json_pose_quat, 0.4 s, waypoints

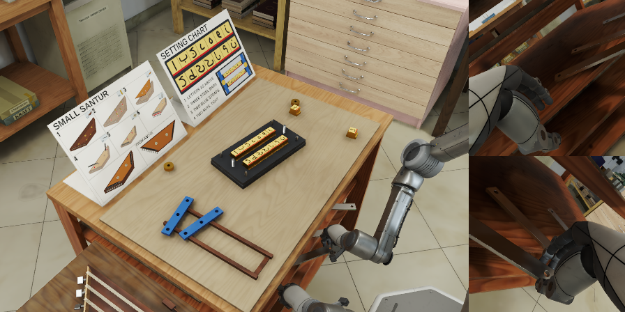R 468 -26 489, 3 -10 -99, 82 -57 9, 22, tips 16 34 133, 26 72 135, 6 72 135, -11 46 60. L 471 245 507, 18 -13 -97, -94 26 -21, 47, tips 13 -19 134, 25 -82 135, 7 -82 135, -11 -43 71. Base. Camera 222 919 1843, 41 -59 -70, -82 -57 0
{"right": {"position": [0.468, -0.026, 0.489], "rotation": [0.053, 0.885, 0.462, -0.009], "gripper": 0.022, "thumb": [0.016, 0.034, 0.133], "index": [0.026, 0.072, 0.135], "middle": [0.006, 0.072, 0.135], "ring": [-0.011, 0.046, 0.060]}, "left": {"position": [0.471, 0.245, 0.507], "rotation": [0.033, -0.598, 0.793, -0.108], "gripper": 0.047, "thumb": [0.013, -0.019, 0.134], "index": [0.025, -0.082, 0.135], "middle": [0.007, -0.082, 0.135], "ring": [-0.011, -0.043, 0.071]}, "base": [0.000, 0.000, 0.000]}

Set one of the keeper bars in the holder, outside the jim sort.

{"right": {"position": [0.467, -0.037, 0.492], "rotation": [0.067, 0.872, 0.486, -0.007], "gripper": 0.007, "thumb": [0.020, 0.070, 0.116], "index": [0.023, 0.052, 0.129], "middle": [0.006, 0.052, 0.126], "ring": [-0.011, 0.045, 0.061]}, "left": {"position": [0.478, 0.228, 0.504], "middle": [0.007, -0.083, 0.135], "ring": [-0.011, -0.043, 0.072]}}
